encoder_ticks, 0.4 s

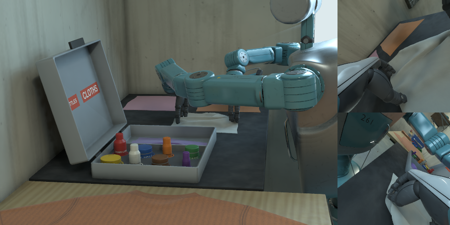R joints 102 57 -84 125 108 -61 -34, 421 -131 24, 0 0 -100, -13 99 0, 0, tips 17 44 122, 22 55 124, 4 54 123. L joints 103 -6 -80 44 100 -63 -38, 628 -118 15, 0 0 -100, -13 99 0, 69, tips 15 -6 125, 21 -89 126, 4 -91 125. Torso joints 127. Base. Camera -146 1637 540, 41 -88 -25, -91 -42 -3
3212,2699,1094,3473,3277,1351,1659,0,17,44,122,22,55,124,4,54,123,3215,1979,1142,2553,3183,1332,1618,69,15,-6,125,21,-89,126,4,-91,125,127,0,0,2048

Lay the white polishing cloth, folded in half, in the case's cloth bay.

3213,2699,1094,3473,3277,1351,1659,0,17,55,117,20,46,120,5,52,122,3214,1979,1142,2551,3183,1332,1617,54,16,-19,125,21,-82,125,4,-85,125,127,0,0,2048
